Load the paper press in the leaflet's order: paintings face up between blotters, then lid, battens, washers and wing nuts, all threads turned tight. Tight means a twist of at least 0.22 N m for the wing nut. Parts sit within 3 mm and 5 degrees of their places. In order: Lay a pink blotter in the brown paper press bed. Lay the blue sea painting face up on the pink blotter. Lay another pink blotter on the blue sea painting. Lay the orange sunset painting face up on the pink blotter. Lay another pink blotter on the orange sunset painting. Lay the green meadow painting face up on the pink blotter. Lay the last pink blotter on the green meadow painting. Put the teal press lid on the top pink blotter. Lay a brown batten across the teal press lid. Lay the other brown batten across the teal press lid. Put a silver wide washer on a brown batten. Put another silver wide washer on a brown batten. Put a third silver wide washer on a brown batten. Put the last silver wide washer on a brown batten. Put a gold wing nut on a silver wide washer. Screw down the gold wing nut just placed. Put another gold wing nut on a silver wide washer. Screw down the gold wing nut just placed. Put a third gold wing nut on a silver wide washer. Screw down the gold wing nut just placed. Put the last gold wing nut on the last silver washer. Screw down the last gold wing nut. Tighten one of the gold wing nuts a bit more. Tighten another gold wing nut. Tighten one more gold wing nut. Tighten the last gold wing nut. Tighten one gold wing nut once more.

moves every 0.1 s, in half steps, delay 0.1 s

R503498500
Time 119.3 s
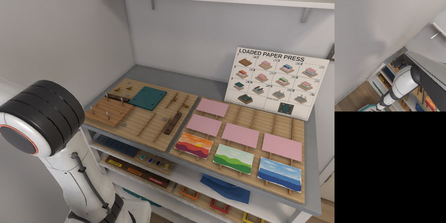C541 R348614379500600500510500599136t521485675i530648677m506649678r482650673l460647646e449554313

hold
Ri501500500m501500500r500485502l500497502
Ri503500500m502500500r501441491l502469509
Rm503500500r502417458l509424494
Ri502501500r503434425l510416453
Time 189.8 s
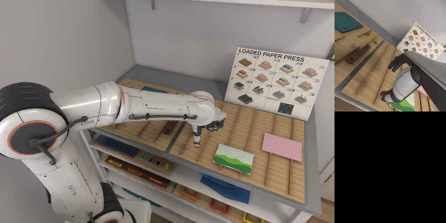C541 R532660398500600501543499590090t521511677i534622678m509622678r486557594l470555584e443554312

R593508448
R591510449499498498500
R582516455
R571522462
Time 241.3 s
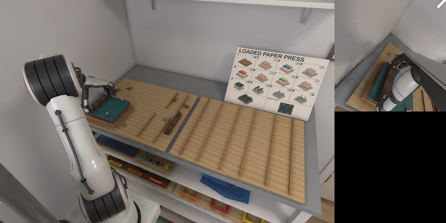C541 R399665468501600500543500590136t522480672i530657672m506657673r483653671l460650644e433559351

hold
hold
R502498499
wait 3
Rt499508502m500496501
Rt500503501i500497501m500498500
Rt500499500i500501500m500501500
Rt500499499i500501499m500501499r500501499l500501499
Rt500499499i500502499m500502499r500503498l500502498
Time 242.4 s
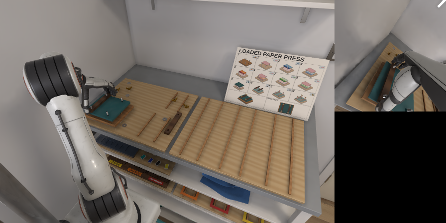C541 R399666468501600500543500590136t521478672i530658671m506658673r483653671l460650643e433560351

Rt500498498i500502498m500502498r500504498l500503498
Rt500497498i500503498m500503498r500503498l500504498
Rt500496498i500501499m500502499r500504498l500504498
Rr500505497l500505496
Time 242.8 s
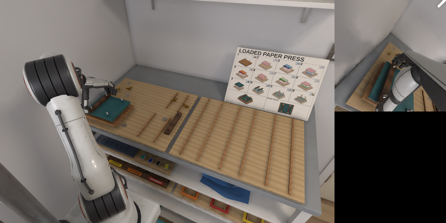C541 R399666468501600500543500590136t522476669i530661669m506661671r483657668l460654641e433560352

Rt500498499l500504497
Rt500498499
Rr500501499
hold
Rt500501501i500499501m500499501r500499501
R502482499t500503501i500499500m500498500r500499501l500499501
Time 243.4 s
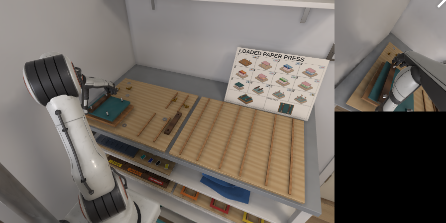C541 R399666468501600500543500590136t522472668i530661669m506662671r482662665l460659637e433560351

R503462497500504500500t500501500i500500501m500499500l500500501
R519442491500516500500i500500501l500499501
R536434487500532500500t500499500
R554450482500546500500i500499500
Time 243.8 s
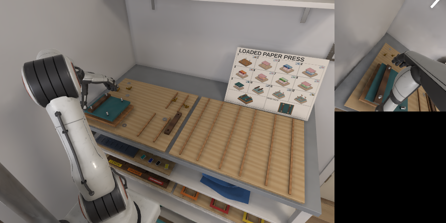C541 R402657467501600500551500586136t522473668i530660670m506660671r483661666l460658639e435559349

R562476480499554498500
R568498481499558498500
R568508481499560498500
R567514479499560498500
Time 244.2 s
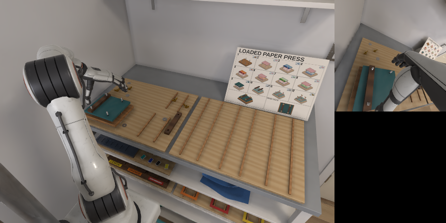C541 R415652463500600500581500559136t522473669i530660670m506660671r482661666l460657639e435558349

R568516478499560498500
R568516478499558498500
R567516479497558500500
R568516481497560500500
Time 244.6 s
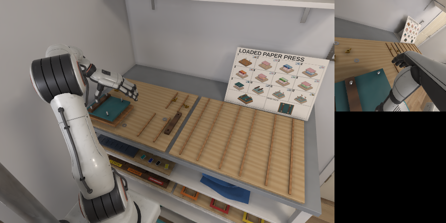C541 R429655459500600500599500517136t522473669i530660670m506660671r482661666l460657639e435560355

R569516479499560498500
R568516478499560498500
R568516478499558498500
R568516478499558498500
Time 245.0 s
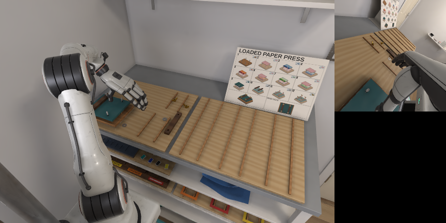C541 R444658455499600500596501472136t522473669i530660670m506660671r482661666l460657639e437563362

R568516478499558498500
R568516478497560500500
R567514479499560498500
R568514478499560498500
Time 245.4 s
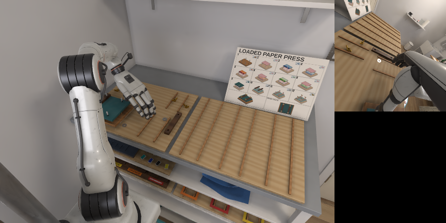C541 R458662450499600500574500432136t522473669i530660670m506660671r482661666l460657639e442567369

R565514478500558500500
R567514479500558500500
R568514478499558498500
R568514478499556498500
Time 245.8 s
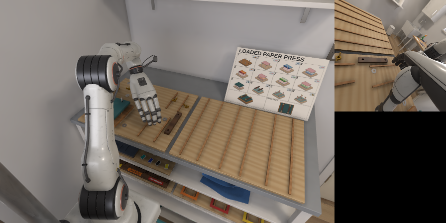C541 R473665446500600500536500407136t522473669i530660670m506660671r482661666l460657639e450570375

R565514478500558500500
R565512478500558500500
R565512478500556500500
R562512477500552500500
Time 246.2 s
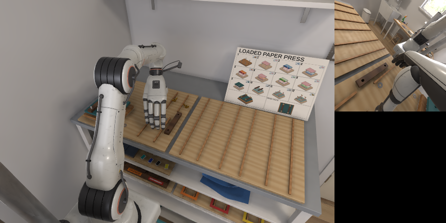C541 R487669442500600499492499400136t522473669i530660670m506660671r482661666l460657639e460574379

R557512480500548500500
R543508486500538500500
R529504491502526499500
R513500494502512499500
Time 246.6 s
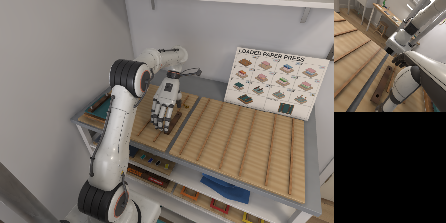C541 R498671439500600499460499409136t522473669i530660670m506660671r482661666l460657639e470577379

hold
hold
hold
hold
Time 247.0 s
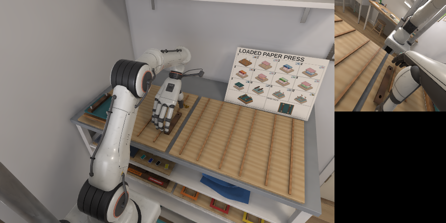C541 R499671438500600499457500410136t522473669i530660670m506660671r482661666l460657639e471577379

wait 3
R500510497
R500522497501500502500
R500526497
R502522499
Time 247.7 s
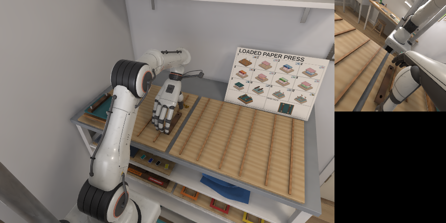C541 R499674438500600500457500410136t522473669i530660670m506660671r482661666l460657639e472578379

R502518499
R500516497
R500508497
hold
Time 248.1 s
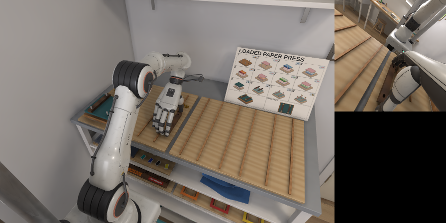C541 R500679438500600500457500410136t522473669i530660670m506660671r482661666l460657639e472579381

hold
hold
Rt500501500i500499500r500498502l500498501
Rt500506502i500497501m500499500
Rt500511504i500495502m500497501
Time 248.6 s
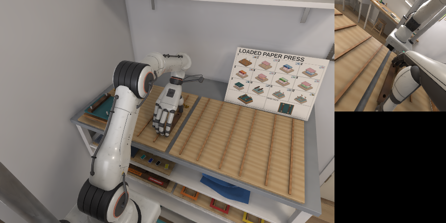C541 R500679438499600499457499410136t522474669i530659670m506660671r483661666l460656640e472579381

Rt500513504i500494503m500496501
Rr500494503l499501499
Ri500494502r500493503l499501500
Ri500493502m500497501l499501499
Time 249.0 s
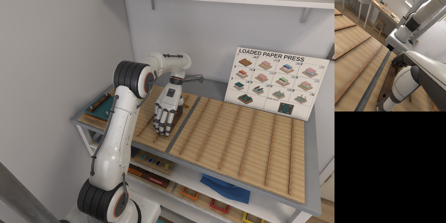C541 R500679438499600499457499410136t522480671i530658671m506658672r483661667l461650644e472579381

Rt500508502i500491503m500496501r500493503l499501499
hold
Rt499507502
Ri499491503
hold
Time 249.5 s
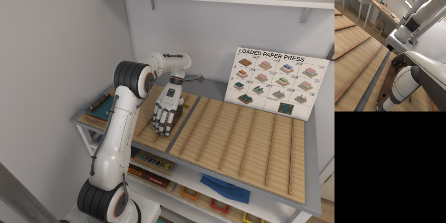C541 R499678438499600499457499410136t522481672i530657671m505658672r483659669l460651643e473579381

hold
R493486501
R483470504
R455462510
R428462515t500509502i500491503m500496501
R411466519
